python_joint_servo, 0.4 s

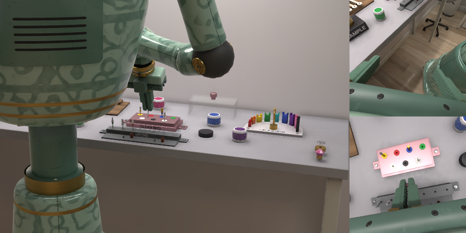R joints -2 23 -22 105 31 -96 85, 371 -273 79, 33 -18 -93, -49 -87 0, 5. L joints 7 36 -38 84 107 -59 94, 334 148 61, 9 -77 -63, -98 5 -20, 110. Torso joints 517. Base. Camera -1159 30 554, 92 -23 -31, -24 -97 2
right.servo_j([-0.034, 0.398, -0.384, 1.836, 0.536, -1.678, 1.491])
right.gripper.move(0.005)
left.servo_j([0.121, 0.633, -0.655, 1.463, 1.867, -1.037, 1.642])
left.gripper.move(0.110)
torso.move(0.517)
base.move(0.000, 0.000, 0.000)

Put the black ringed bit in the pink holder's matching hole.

right.servo_j([0.086, 0.414, -0.391, 1.648, 0.558, -1.556, 1.404])
right.gripper.move(0.000)
left.servo_j([0.120, 0.634, -0.655, 1.465, 1.866, -1.036, 1.642])
